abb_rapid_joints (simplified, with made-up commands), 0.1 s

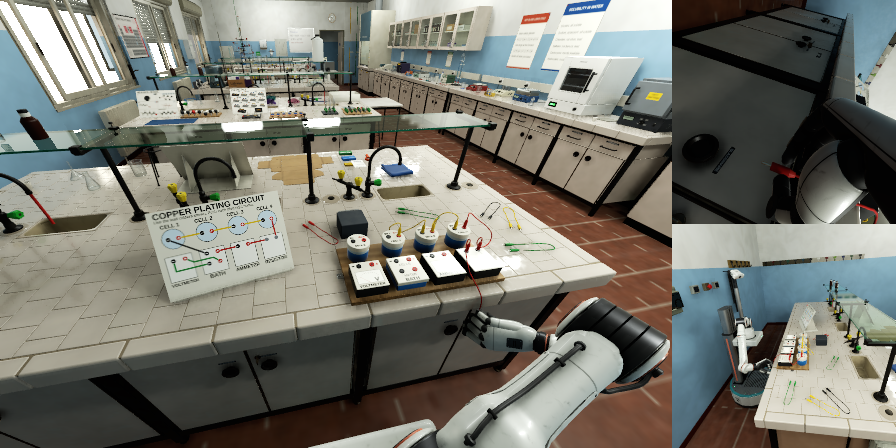R joints 73 64 80 28 103 103, 464 -454 782, 92 -2 -40, 0 100 -5, 6, tips 25 47 155, 25 87 157, 9 62 105, -14 57 94, -31 56 84. Torso joints 516. Base. Camera 27 137 1599, 80 -15 -58, -18 -98 0
MoveAbsJ [73.0,64.0,80.1,28.5,103.0,103.3], v10, fine, tool0;
g_MoveTo 6.2;
Set_thumb [24.5,46.9,154.8];
Set_index [25.0,87.2,157.1];
Set_middle [8.7,61.6,105.4];
Set_ring [-14.3,57.2,93.8];
Set_little [-30.6,55.6,84.4];
Set_torso [516.1];
Set_base [0.0,0.0,0.0];

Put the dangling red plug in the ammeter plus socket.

MoveAbsJ [73.0,63.9,80.2,28.5,102.9,103.4], v10, fine, tool0;
g_MoveTo 2.9;
Set_thumb [24.5,49.9,154.8];
Set_index [25.0,83.3,157.1];
Set_middle [8.3,62.3,105.4];
Set_ring [-14.4,57.3,94.0];
Set_little [-29.7,55.7,83.9];
